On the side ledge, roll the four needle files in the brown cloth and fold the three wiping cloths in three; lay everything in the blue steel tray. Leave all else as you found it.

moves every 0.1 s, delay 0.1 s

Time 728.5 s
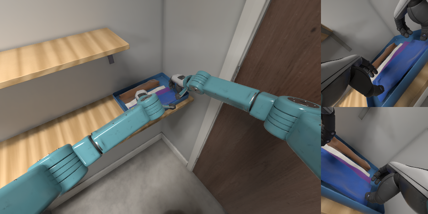C547 R516623390488596526460471587037t515521624i521573625m504573625e578569303 L478624363488596526540529413037t515479624i521427625m504427625e439588279

R500490484507502503500e519510488 L501490483507502503500
R499491479508503503500e519514485 L500491478508503504500e483509491
R497491475509503504500e518518482 L498492474509503504500e481509490
R497494472509503504500 L497493472509503504500
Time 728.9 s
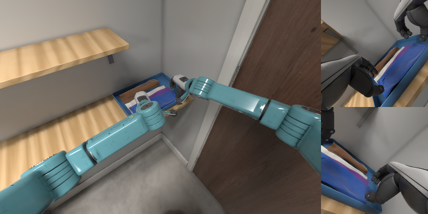C547 R516619385486593534463463585037t515521624i521573625m504573625e586573298 L478619358485593534537537415037t515479624i521427625m504427625e434591276

R498496471509503503500 L497495472508503503500
R499498472508503503500 L497498475508503503500
R500500473508503503500 L496501477508503503500
R500502473508503503500 L496502479508503503500
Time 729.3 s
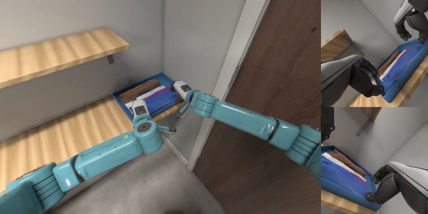C547 R515616372482586547470449581037t515521624i521573625m504573625e592582289 L477616345482586548530551419037t515479624i521427625m504427625e427596271

R501502473508503502500 L496502479507503503500
R501502472508503502500e506515478 L496502480507503503500e486503490
R502503471508504502500e505514478 L496502481508503502500
R502504471508504503500 L495503482508503502500
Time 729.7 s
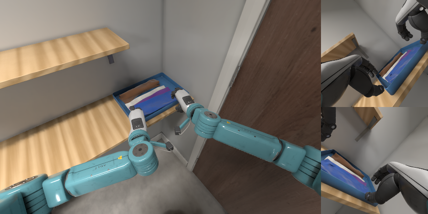C547 R515616362482580557475440576037t515521624i521573625m504573625e595590279 L476617338482580557525560424037t515479624i521427625m504427625e421598265

R502504472507503503500 L495504482507503502500
R502503477506502502500 L496503486506503502500
R502502484504502501500 L497502491504502502500
R501502493502501500500 L498502496
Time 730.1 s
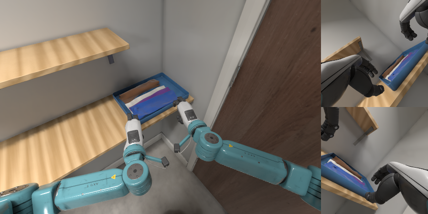C547 R516617350481572567481431570037t515521624i521573625m504573625e597595269 L474617330482572567519569430037t515479624i521427625m504427625e416600261

R500501498
hold
L500500500
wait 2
L499500500
R499499500
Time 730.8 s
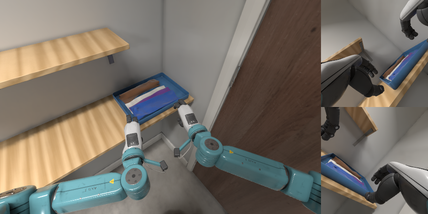C547 R517617348482571568482430569037t515521624i521573625m504573625e597596267 L473618329482571568518570431037t515479624i521427625m504427625e415600260

hold
hold
hold
hold
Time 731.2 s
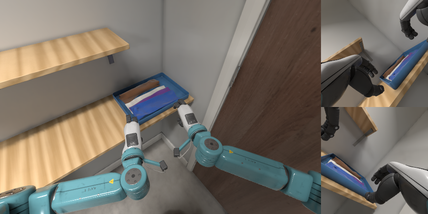C547 R516617348482571568482430569037t515521624i521573625m504573625e596596268 L473618329482571568518570431037t515479624i521427625m504427625e415600260

hold
hold
hold
hold
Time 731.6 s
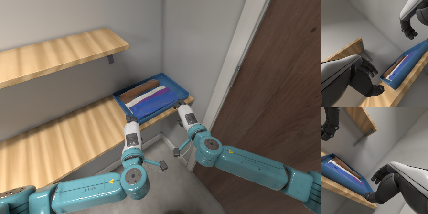C547 R516617348482571568482430569037t515521624i521573625m504573625e596596268 L473618329482571568518570431037t515479624i521427625m504427625e415600260

hold
hold
hold
hold
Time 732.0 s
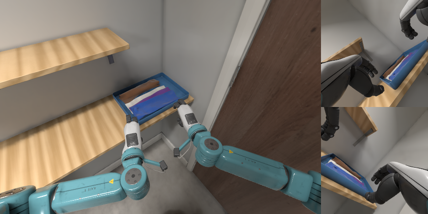C547 R516617348482571568482430569037t515521624i521573625m504573625e596596268 L473618329482571568518570431037t515479624i521427625m504427625e415600260

done
